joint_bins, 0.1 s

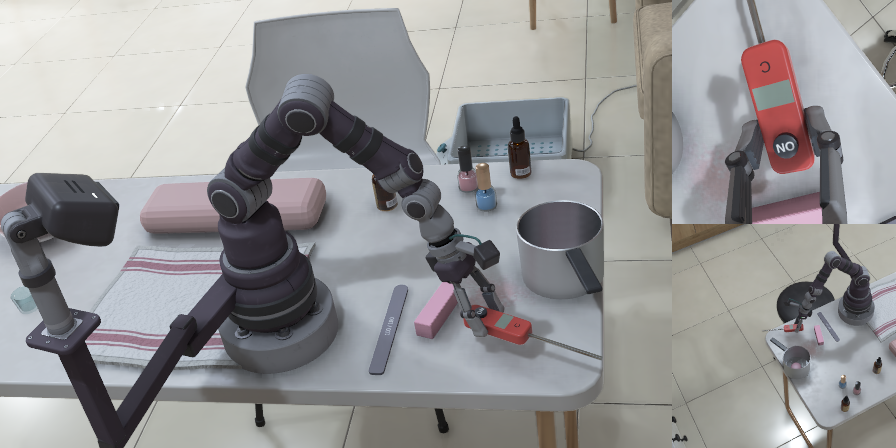R joints 4 38 20 114 15 9 17, 304 48 60, 34 2 -94, -18 -98 -9, 32. Camera 712 -852 908, -46 69 -56, 88 44 -19

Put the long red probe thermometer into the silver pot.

126 120 136 121 126 144 146 49
